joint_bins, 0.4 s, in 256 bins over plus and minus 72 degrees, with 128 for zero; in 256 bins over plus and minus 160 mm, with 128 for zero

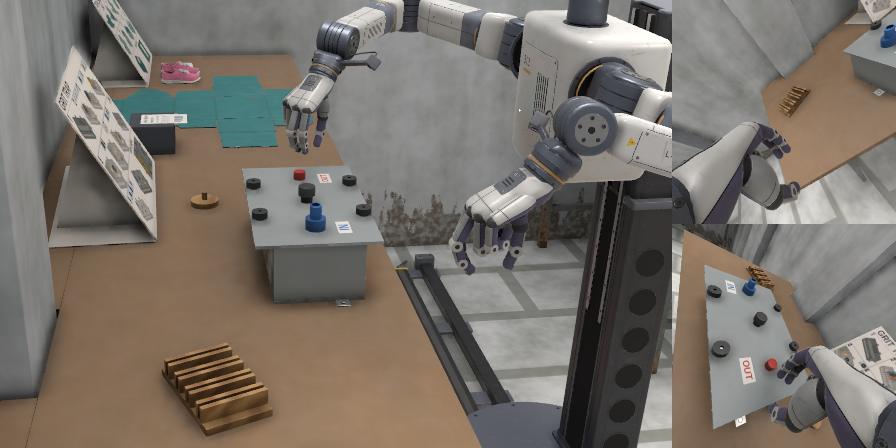R joints 99 62 -100 115 85 -48 11, 525 -184 168, 3 1 -100, 71 70 3, 37, tips 15 20 124, 24 73 125, 6 73 125, -10 40 66, -21 40 59. L joints 105 111 -89 124 85 -69 14, 379 481 218, 0 0 -100, -100 0 0, 42, tips 15 -18 124, 24 -76 126, 7 -75 126, -10 -40 66, -22 -40 59. Torso joints 653. Base. Camera 792 1525 752, -17 -90 -40, -98 18 3

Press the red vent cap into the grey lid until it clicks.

129 156 133 134 147 119 97 98 128 128 128 128 128 128 128 128 128 128 128 128 128 128 128 128 128 128 128 128 128 128 112 128 128 128 128 128 128 128 128 128 128 128 128 128 128 128 128 128 128 128
